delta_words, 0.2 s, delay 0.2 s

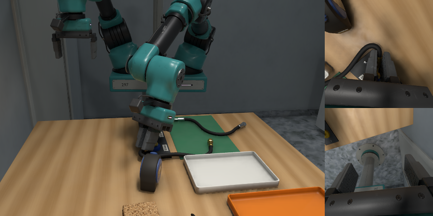R -258 170 858, 0 100 0, -100 0 -5, 94. L -36 356 639, -28 91 -32, -76 0 65, 11. Camera 387, 1 37 93, 100 -2 0

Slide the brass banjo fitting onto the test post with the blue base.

R right 0 L down 2 tipaway 0 open 13
